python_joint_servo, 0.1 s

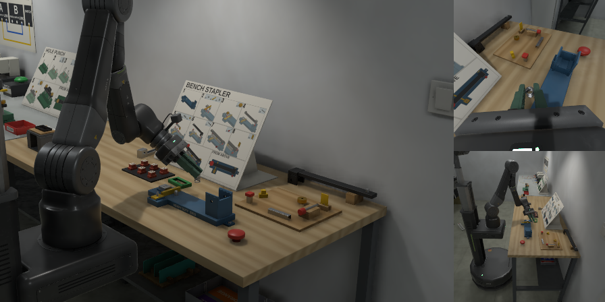R joints -26 36 125 -81 51 -24, 462 -7 90, 41 -66 -63, -85 -53 0, 17. Torso joints 413. Base. Camera -596 -1212 668, 67 68 -30, 72 -70 2
arm.servo_j([-0.452, 0.631, 2.190, -1.409, 0.893, -0.415])
arm.gripper.move(0.017)
torso.move(0.413)
base.move(0.000, 0.000, 0.000)

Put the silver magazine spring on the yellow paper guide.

arm.servo_j([-0.583, 0.641, 2.222, -1.305, 0.927, -0.353])
arm.gripper.move(0.010)
